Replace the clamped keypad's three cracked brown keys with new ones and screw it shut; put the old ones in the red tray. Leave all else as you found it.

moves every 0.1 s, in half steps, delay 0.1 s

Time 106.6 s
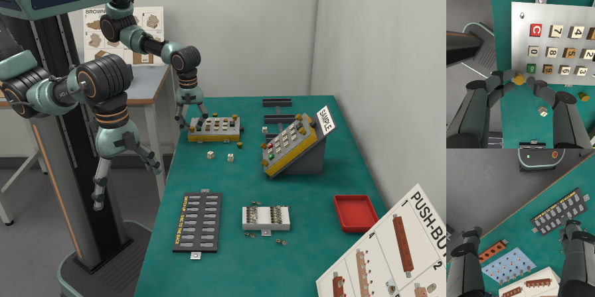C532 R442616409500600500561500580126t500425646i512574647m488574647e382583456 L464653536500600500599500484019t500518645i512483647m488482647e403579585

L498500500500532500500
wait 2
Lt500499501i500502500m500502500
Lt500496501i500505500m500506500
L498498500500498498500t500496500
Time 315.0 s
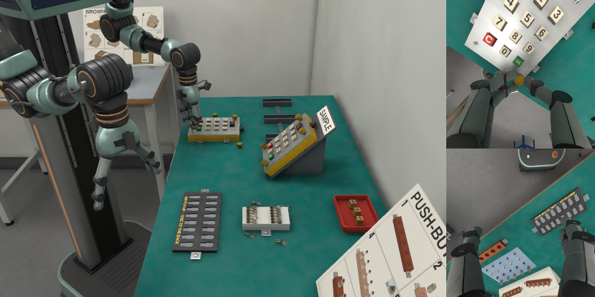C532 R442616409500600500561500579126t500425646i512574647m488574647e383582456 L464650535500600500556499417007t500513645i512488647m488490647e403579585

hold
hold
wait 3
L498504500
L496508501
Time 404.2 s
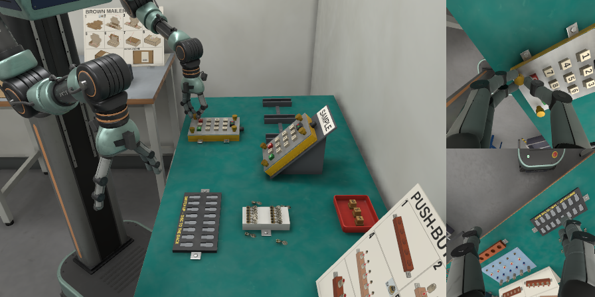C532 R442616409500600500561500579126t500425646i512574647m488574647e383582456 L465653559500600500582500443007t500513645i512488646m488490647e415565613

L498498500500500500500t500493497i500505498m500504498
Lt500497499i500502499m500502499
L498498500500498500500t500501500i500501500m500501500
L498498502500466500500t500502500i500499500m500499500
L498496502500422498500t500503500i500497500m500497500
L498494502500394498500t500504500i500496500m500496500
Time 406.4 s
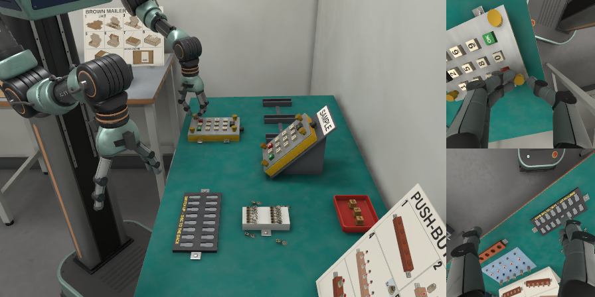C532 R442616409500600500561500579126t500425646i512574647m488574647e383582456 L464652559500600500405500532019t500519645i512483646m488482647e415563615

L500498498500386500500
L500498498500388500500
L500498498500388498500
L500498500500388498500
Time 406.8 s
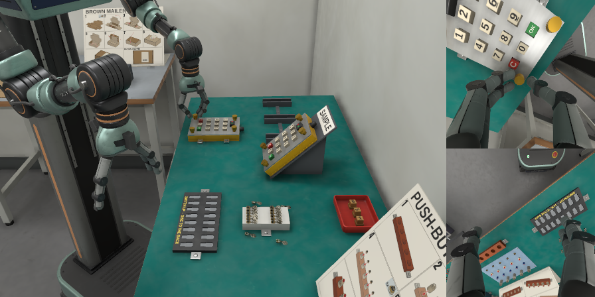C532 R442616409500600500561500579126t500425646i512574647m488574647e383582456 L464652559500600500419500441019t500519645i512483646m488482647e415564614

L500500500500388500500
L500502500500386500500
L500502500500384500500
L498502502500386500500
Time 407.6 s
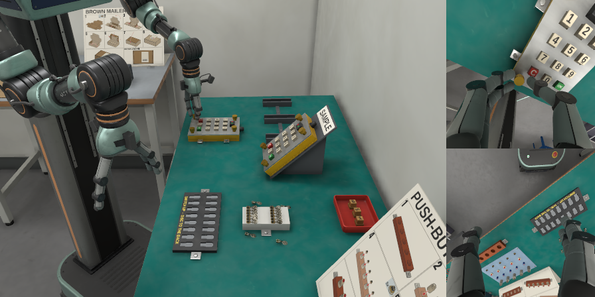C532 R442616409500600500561500579126t500425646i512574647m488574647e383582456 L465653559501600500540500409019t500519645i512483646m488482647e415565613

hold
Lt500495500i500505500m500506499
L498498500500502500500
Lt500495500m500506499
L498498500500502500500t500495500i500505500m500505500
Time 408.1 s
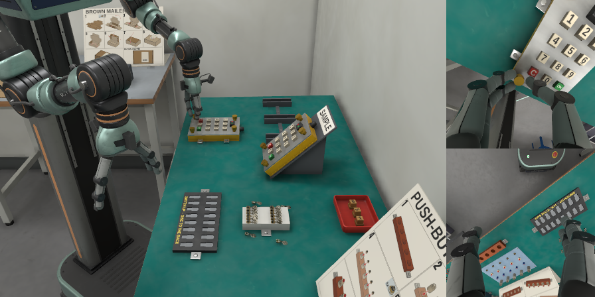C532 R442616409500600500561500579126t500425646i512574647m488574647e383582456 L465653559501600500540500408013t500516645i512486647m488486647e415565613

L498498500500504500500t500499500i500501500m500501500
L498498500500508500500t500496498i500503498m500503498
L498500500500534500500t500493496i500505497m500505497
L498500498500574500500t500491496i500507497m500507497
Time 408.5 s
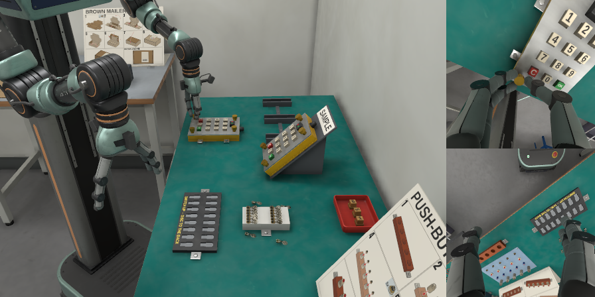C532 R442616409500600500561500579126t500425646i512574647m488574647e383582456 L465653559500600500537500407010t500514646i512487647m488487647e415564613

L496498499500602500500t500492497i500505498m500506498
L496498501500612500500
L496498501500618500500
L496498501500616500500
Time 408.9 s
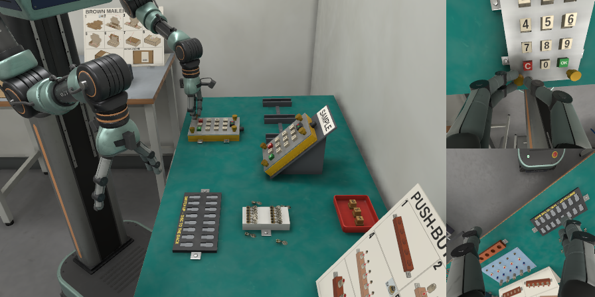C532 R442616409500600500561500579126t500425646i512574647m488574647e383582456 L465653559500600500470500405008t500513645i512488646m488487646e415565613

L496498501500616500500
L497498503500618500500
L497498503500614500500
L498498502500618500500
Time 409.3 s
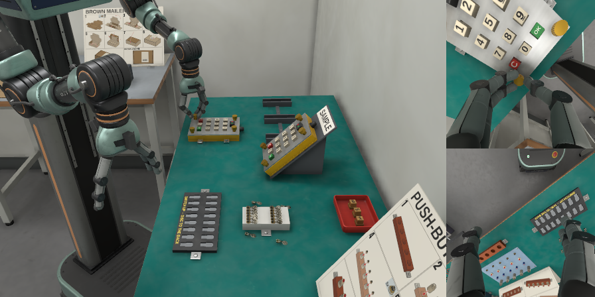C532 R442616409500600500561500579126t500425646i512574647m488574647e383582456 L464653559500600500408500461008t500513645i512488646m488487646e415564614

L498498502500616500500
L498498502500616500500
L498498502500616500500
L500498502500618500500
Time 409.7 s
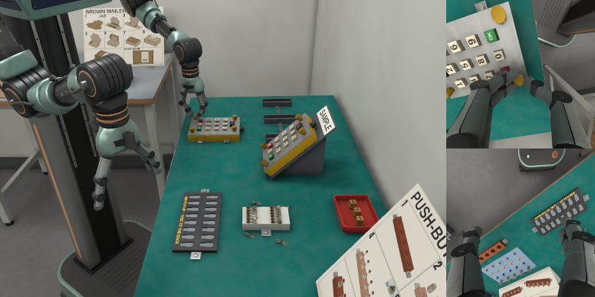C532 R442616409500600500561500579126t500425646i512574647m488574647e383582456 L464653560500600500411500545008t500513645i512488646m488488646e415564614

L500498502500616500500
L500498500500616500500
L500498500500614500500
L500498500500618500500
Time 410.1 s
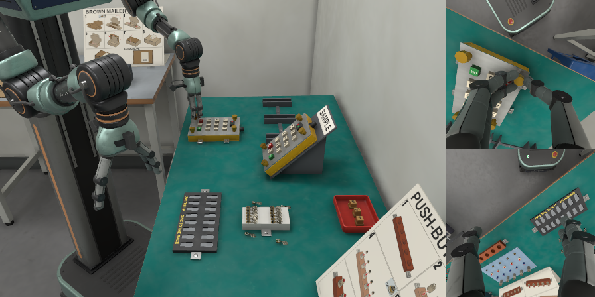C532 R442616409500600500561500579126t500425646i512574647m488574647e383582456 L464653560500600500478500597008t500513645i512488646m488488646e416564614

L500498500500618498500
L500496500500616498500
L500496498500616500500
L500498498502614500500
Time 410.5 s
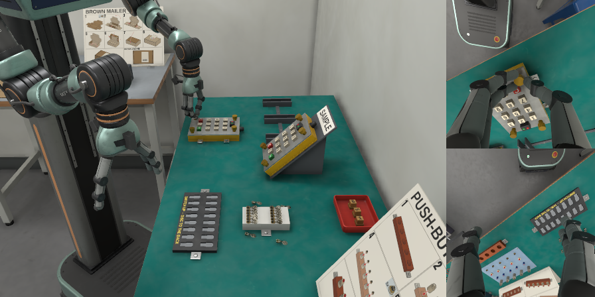C532 R442616409500600500561500579126t500425646i512574647m488574647e383582456 L465653560501600500561500579008t500513645i512488646m488487646e416563615

L500498498502614500500
L498496498500612500500
L498498498500610500500
L498498498500610500500
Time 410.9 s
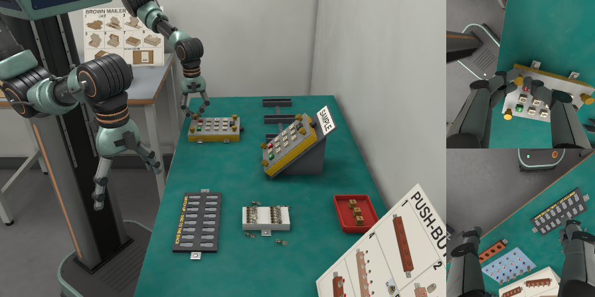C532 R442616409500600500561500579126t500425646i512574647m488574647e383582456 L465653560500600500600500497008t500513645i512488646m488488646e416564614

L498496498500602500500
L498496498500562498500
hold
hold
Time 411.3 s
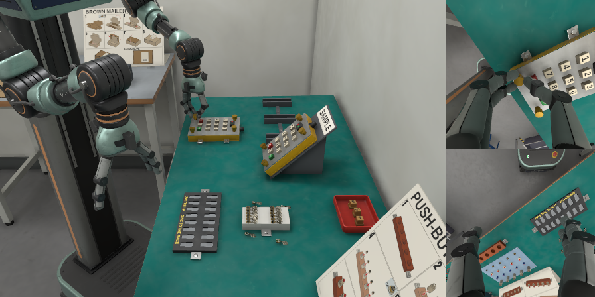C532 R442616409500600500561500579126t500425646i512574647m488574647e383582456 L465653559500600500583500444008t500513645i512488646m488487646e416564614

L498498500500500500500
Li500504499m500507497
Lt500495498i500503500m500505498
Lt500499500i500501500m500501500
L498496500500488500500t500501500i500499500m500499500
L498496500500448500500t500502500i500498499m500498500
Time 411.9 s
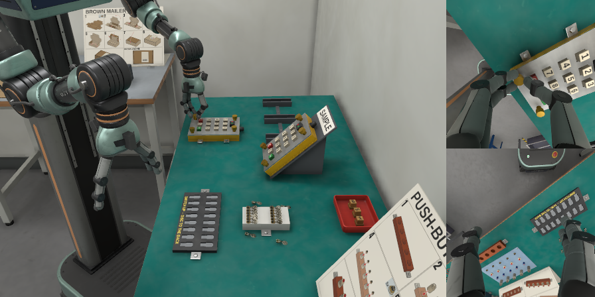C532 R442616409500600500561500579126t500425646i512574647m488574647e383582456 L465653559500600500582500443009t500513645i512488646m488487647e416564614

L498496502500408500500t500503500i500496500m500497500
L497494503500392500500i500497500
L497494503500388500500t500502500m500498500
L497496503500388500500t500502500i500499500
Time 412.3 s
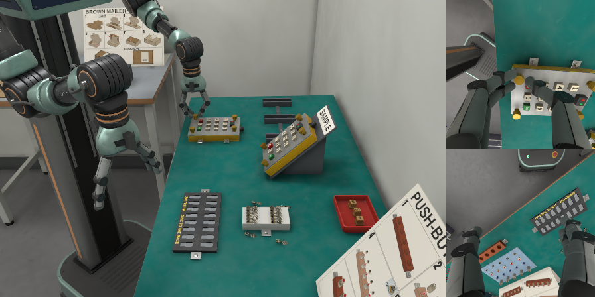C532 R442616409500600500561500579126t500425646i512574647m488574647e383582456 L465653560500600500600500507015t500516646i512485646m488484647e416564614

L497498503500388500500i500499500
L497498503500390500500i500498500
L496498501500390500500t500501500
L496498501500388498500
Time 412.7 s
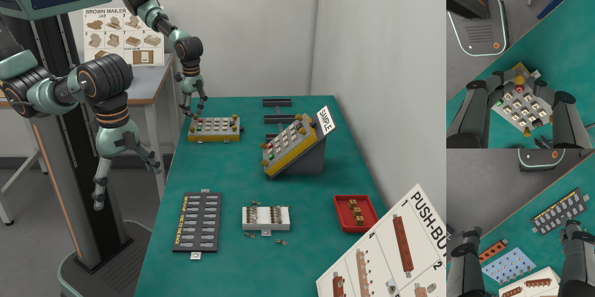C532 R442616409500600500561500579126t500425646i512574647m488574647e383582456 L465652560500600500562500579018t500518646i512483646m488483647e417563615

L496498501500386498500
L496498499498386500500
L496498499498390500500
L496500501500390500500
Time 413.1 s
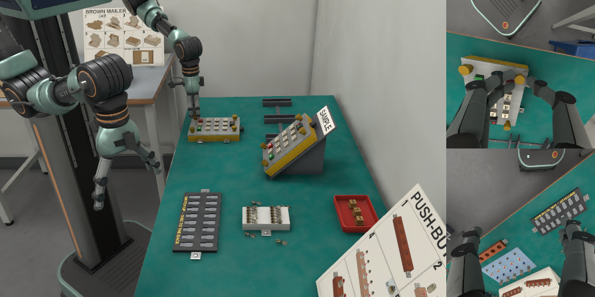C532 R442616409500600500561500579126t500425646i512574647m488574647e383582456 L464652560500600500482500598019t500519646i512483646m488483647e416563615

L496500499500388500500
L496498499500388500500
L498498498500388500500
L498498498500388500500
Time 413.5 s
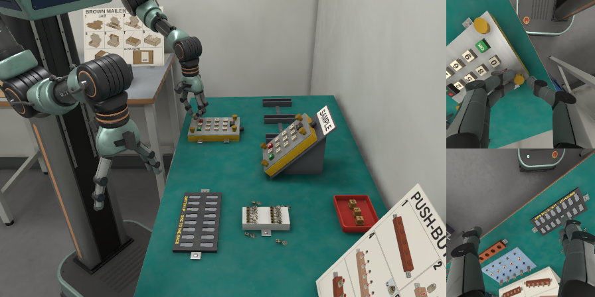C532 R442616409500600500561500579126t500425646i512574647m488574647e383582456 L464652560500600500415500552019t500519646i512483646m488483647e416563615

L497498497500390500500
L497498497500390498500
L500498498500388498500
L500498500498388500500
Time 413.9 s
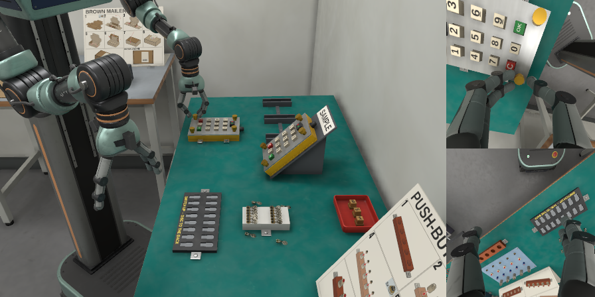C532 R442616409500600500561500579126t500425646i512574647m488574647e383582456 L464652559500600500404500472019t500519646i512483646m488483647e415564614

L500498500498388500500
L500500500500388500500
L500500500500384500500
L500500500500384500500
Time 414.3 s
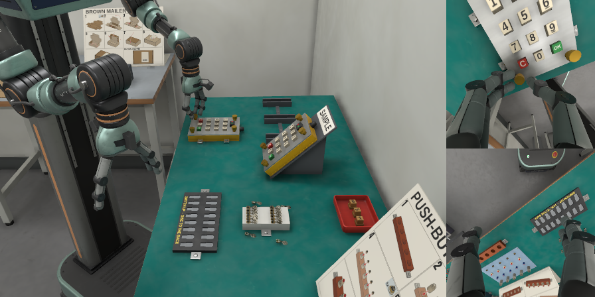C532 R442616409500600500561500579126t500425646i512574647m488574647e383582456 L465653559500600500468500405019t500519646i512483646m488483647e416564614

L498502500500386500500
L498502500500392500500
L500500500500428500500
L500498500500474500500
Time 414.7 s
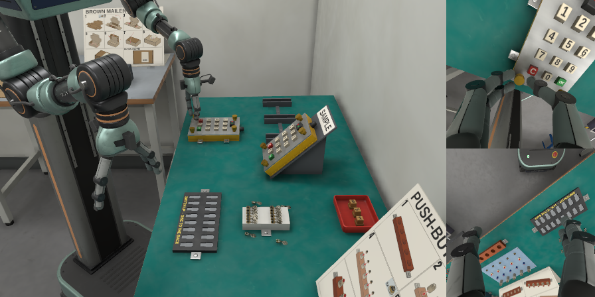C532 R442616409500600500561500579126t500425646i512574647m488574647e383582456 L465653559500600500536500407019t500519646i512483646m488483647e416564614

hold
hold
Lt500496500i500502500m500504500
L496498501500502498500t500495500i500504500m500505500
Lt500495500m500505500
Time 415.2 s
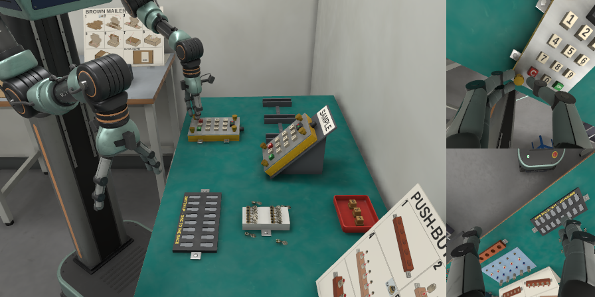C532 R442616409500600500561500579126t500425646i512574647m488574647e383582456 L465653559500600500540500409016t500517646i512483646m488484647e416564614

L498500500500504500500t500495500i500504500m500506500
L498500500500508500500t500499500i500504501m500501500
L498498500500516500500i500504500
L498498500500552500500t500497499i500501500m500503499
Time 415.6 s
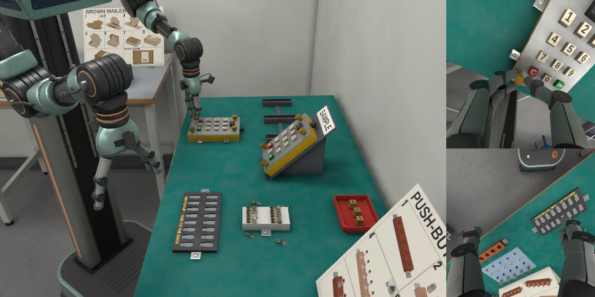C532 R442616409500600500561500579126t500425646i512574647m488574647e383582456 L465653559500600500534500406010t500515646i512487647m488487647e416564614

L496500499500590500500t500493497i500502498m500506498
L496500499502610500500t500490496i500504497m500508497
L496498501502614500500i500505497
L496498501500616500500t500490496i500506498m500508497
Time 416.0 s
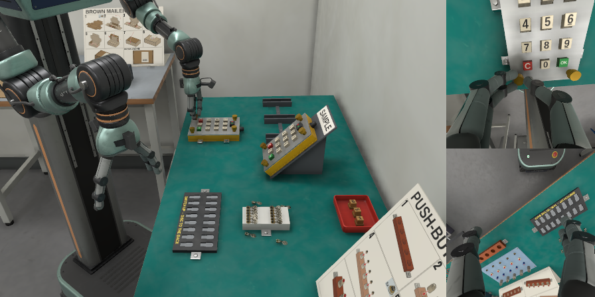C532 R442616409500600500561500579126t500425646i512574647m488574647e383582456 L465653559500600500471500404008t500513645i512487646m488488647e415565613

L497498503500618500500
L497498503500620500500
L497498503500618500500
L498498502500618500500
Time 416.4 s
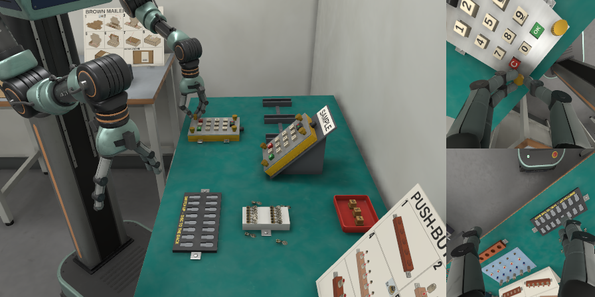C532 R442616409500600500561500579126t500425646i512574647m488574647e383582456 L464653559500600500408500461008t500513645i512488646m488488647e415564613

L498498502500616500500
L498498502500616500500
L498498502500618500500
L500498502500616500500
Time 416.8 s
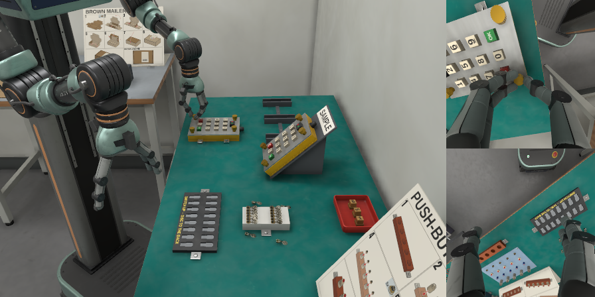C532 R442616409500600500561500579126t500425646i512574647m488574647e383582456 L464653560500600500411500546008t500513645i512488646m488488647e415564614

L500498502500618500500
L500498500500616500500
L500498500500616500500
L500498500500616500500
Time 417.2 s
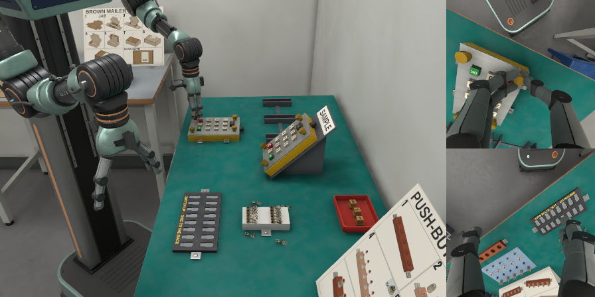C532 R442616409500600500561500579126t500425646i512574647m488574647e383582456 L465653560500600500489500599008t500513645i512488646m488488647e416563615

L500498500500616500500
L500498498500618500500
L500498498502616500500
L500498498502614500500
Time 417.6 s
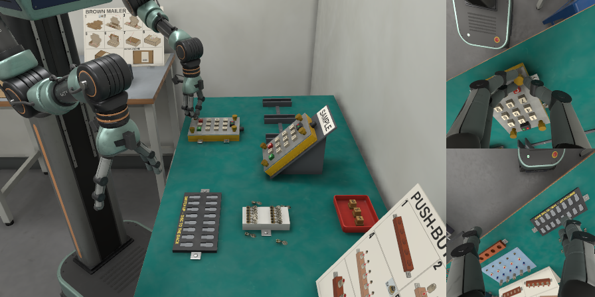C532 R442616409500600500561500579126t500425646i512574647m488574647e383582456 L465653560500600500561500579008t500513645i512488646m488488647e416563615

L498498498500612500500
L498498498500614500500
L498498498500610500500
L498498498500610500500
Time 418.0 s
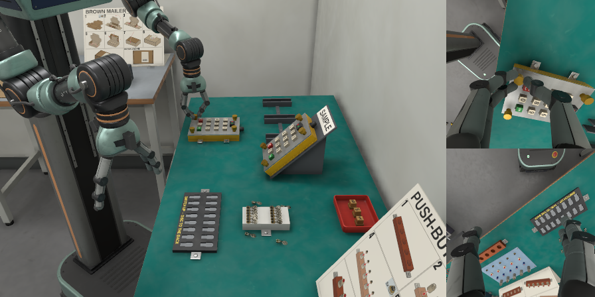C532 R442616409500600500561500579126t500425646i512574647m488574647e383582456 L465653560500600500600500507008t500513645i512488646m488488647e416564614

L498498498500608500500
L496498499500584500500
L496498501500540498500
Lt500492497i500505498m500506498
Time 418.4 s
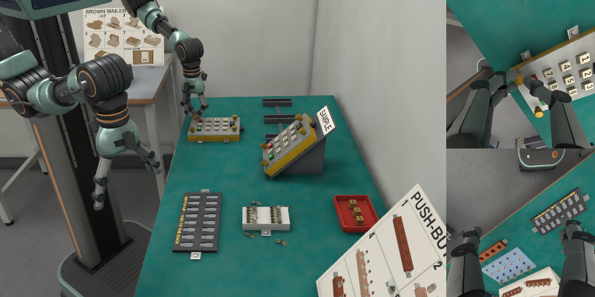C532 R442616409500600500561500579126t500425646i512574647m488574647e383582456 L465653559500600500582500443008t500513645i512488646m488488647e416564614

L498498500500500500500t500494497i500504498m500505498
Lt500493497m500506498
Lm500505498
Lt500495499i500503499m500504499
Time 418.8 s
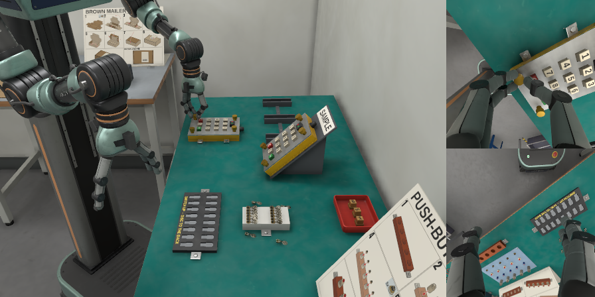C532 R442616409500600500561500579126t500425646i512574647m488574647e383582456 L465653559500600500582500442008t500513645i512488646m488488647e416564614

Lt500499500i500501500m500501500
L498496500500488500500t500501500i500499500m500499500
L498496502500448500500t500502500i500498500m500498500
L498496502500408500500t500503500i500496500m500497500
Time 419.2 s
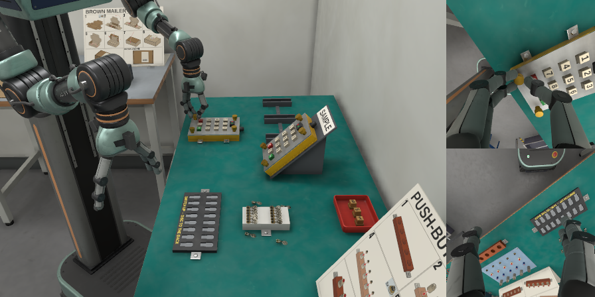C532 R442616409500600500561500579126t500425646i512574647m488574647e383582456 L465653559500600500587500450011t500515646i512487646m488487647e416564614

L497494503500392500500t500503499i500496500m500497499
L497494503500388500500
L497496503500388500500t500502500i500499500m500497500
L498498502500388498500m500498500
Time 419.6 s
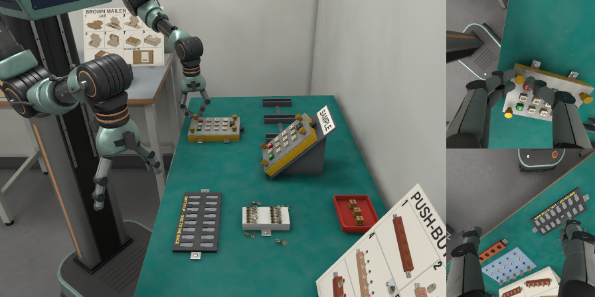C532 R442616409500600500561500579126t500425646i512574647m488574647e383582456 L465652560500600500596500527017t500517645i512483646m488484647e417563615

L498498500500388498500
L496498501500388500500i500499500
L494498501500388500500
L496498501500388500500
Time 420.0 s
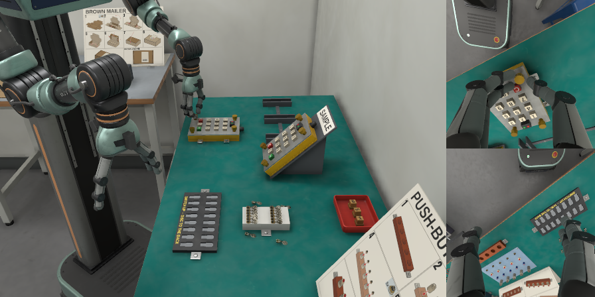C532 R442616409500600500561500579126t500425646i512574647m488574647e383582456 L465652560500600500534500594019t500519646i512483646m488482647e416563615

L496498501498390500500
L496500499498388500500
L496500499500388500500
L496498499500388500500
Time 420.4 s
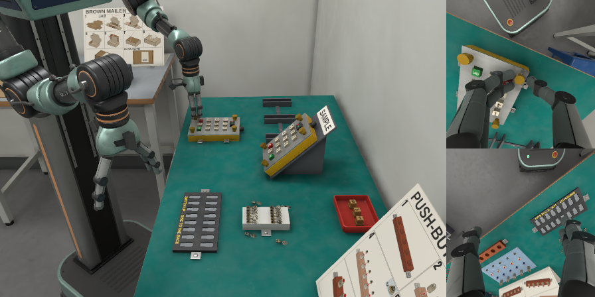C532 R442616409500600500561500579126t500425646i512574647m488574647e383582456 L464653560500600500462500592019t500519646i512482646m488482647e416563615

L496498499500390500500
L498498498500388500500
L498498498500388498500
L498498498500386498500
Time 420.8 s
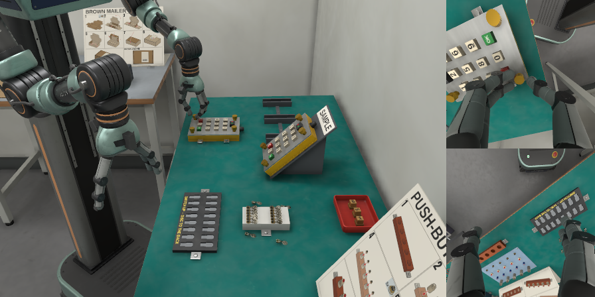C532 R442616409500600500561500579126t500425646i512574647m488574647e383582456 L464652560500600500403500524019t500519646i512482646m488482647e415563615

L498498498500388500500
L500498498498388500500
L500498498498388500500
L500498498500386500500
